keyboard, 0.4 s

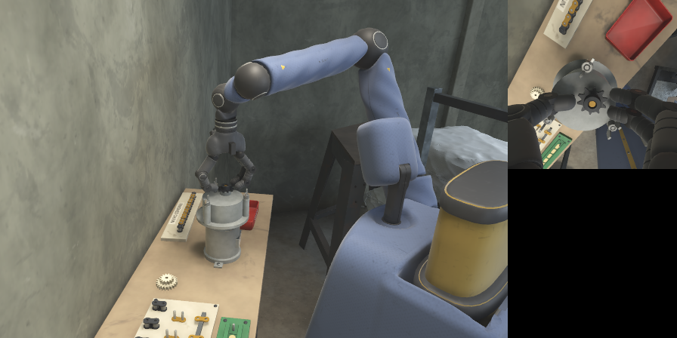R -64 491 1044, 0 100 1, 88 0 47, 47, tips 0 -36 158, 15 34 160, -15 34 160. Base. Camera 695, 1 38 93, 100 -4 0

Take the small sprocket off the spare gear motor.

> x16 thumb 0 7 0 index 0 -7 0 middle 0 -7 0
